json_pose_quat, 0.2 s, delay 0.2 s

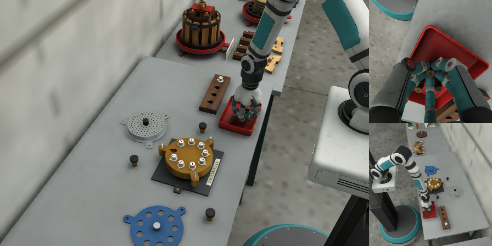R 417 -198 34, 0 0 -100, 93 -37 0, 15, tips 0 -15 146, 15 -5 146, 9 12 146, -10 12 146, -14 -5 147. Base. Camera 230 870 1010, 27 -67 -69, -92 -39 2
{"arm": {"position": [0.417, -0.198, 0.034], "rotation": [0.001, 0.829, 0.560, 0.000], "gripper": 0.015, "thumb": [0.000, -0.015, 0.146], "index": [0.015, -0.005, 0.146], "middle": [0.009, 0.012, 0.146], "ring": [-0.010, 0.012, 0.146], "little": [-0.014, -0.005, 0.147]}, "base": [0.000, 0.000, 0.000]}

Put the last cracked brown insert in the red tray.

{"arm": {"position": [0.417, -0.198, 0.036], "rotation": [0.001, 0.829, 0.560, -0.001], "gripper": 0.027, "thumb": [0.000, -0.020, 0.147], "index": [0.019, -0.006, 0.147], "middle": [0.013, 0.017, 0.146], "ring": [-0.012, 0.016, 0.147], "little": [-0.019, -0.006, 0.147]}}
